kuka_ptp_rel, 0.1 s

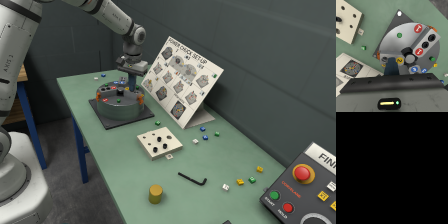R joints -17 27 98 0 55 164, 576 156 998, 0 0 -100, -55 83 0, 0. Torso joints 492. Base. Camera 146 -556 1474, 55 60 -58, 79 -61 12

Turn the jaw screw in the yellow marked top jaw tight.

PTP_REL {A1 -0.04, A2 0.12, A3 -0.17, A4 0.00, A5 0.12, A6 -11.73}
